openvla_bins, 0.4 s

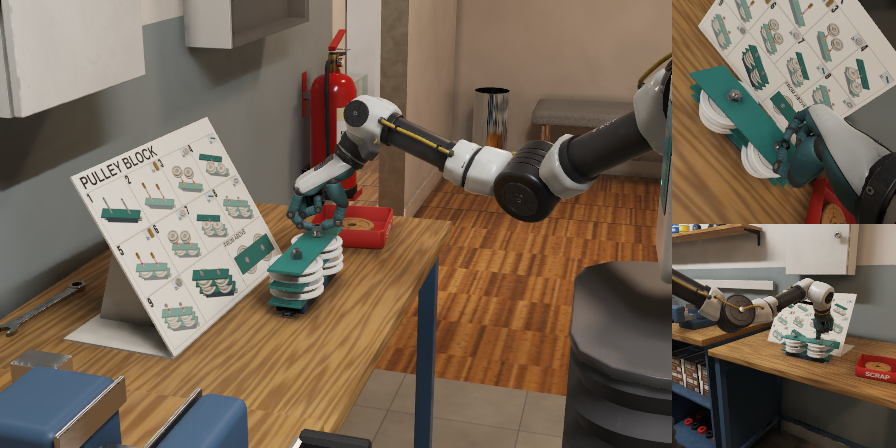R -34 13 1627, 0 94 33, -100 0 0, 5, tips 18 32 107, 19 60 108, 7 45 62, -10 43 56, -22 42 51. Base. Camera 1485, 0 -95 -33

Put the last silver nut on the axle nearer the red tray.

128 132 129 128 128 128 0 128 128 128 128 128 128 128 128 128 128 128 128 128 128 128 128 128 128
